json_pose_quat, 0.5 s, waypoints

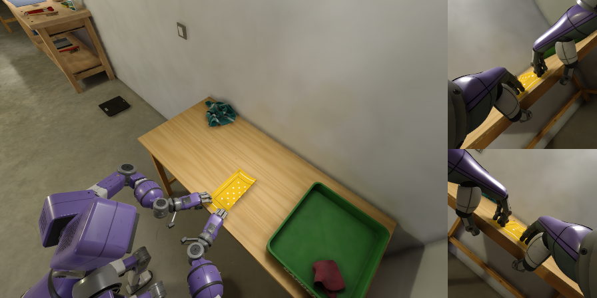R 570 -67 794, 54 24 -81, 74 32 59, 49, tips 15 15 124, 21 79 126, 4 80 125, -13 79 121. L 553 29 793, 57 -15 -81, -78 20 -59, 50, tips 15 -17 124, 21 -82 126, 4 -82 125, -13 -77 122. Base. Camera 366 -337 1778, 38 48 -79, 81 -59 3
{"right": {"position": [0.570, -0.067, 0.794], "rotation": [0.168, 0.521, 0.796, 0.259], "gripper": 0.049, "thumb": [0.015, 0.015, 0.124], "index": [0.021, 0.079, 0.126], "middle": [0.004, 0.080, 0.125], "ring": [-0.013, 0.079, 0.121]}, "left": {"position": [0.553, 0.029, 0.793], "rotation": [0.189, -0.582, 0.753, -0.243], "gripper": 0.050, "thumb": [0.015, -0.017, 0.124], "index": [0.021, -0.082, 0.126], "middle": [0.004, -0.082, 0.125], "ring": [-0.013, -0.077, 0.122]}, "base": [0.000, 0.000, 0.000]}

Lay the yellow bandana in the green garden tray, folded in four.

{"right": {"position": [0.564, -0.067, 0.795], "rotation": [0.180, 0.517, 0.791, 0.273], "gripper": 0.036, "thumb": [0.015, 0.022, 0.124], "index": [0.021, 0.072, 0.125], "middle": [0.004, 0.073, 0.125], "ring": [-0.013, 0.072, 0.122]}, "left": {"position": [0.548, 0.025, 0.794], "rotation": [0.198, -0.579, 0.747, -0.259], "gripper": 0.040, "thumb": [0.015, -0.021, 0.124], "index": [0.021, -0.076, 0.126], "middle": [0.004, -0.076, 0.125], "ring": [-0.013, -0.074, 0.122]}}
